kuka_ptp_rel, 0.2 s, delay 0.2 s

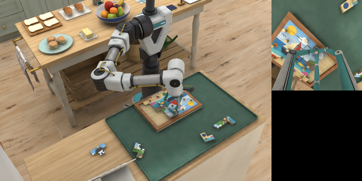R joints 94 53 -79 102 -91 99 -55, 525 -205 52, 0 0 -100, 25 -97 0, 7, tips 0 -11 198, 8 4 198, -8 5 198. Torso joints 248. Base. Camera 1322 -860 1193, -64 35 -69, 53 84 -7

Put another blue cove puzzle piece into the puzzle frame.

PTP_REL {A1 0.08, A2 -0.24, A3 -0.12, A4 0.17, A5 -0.28, A6 0.22, A7 0.34}
GRIP(0.0)
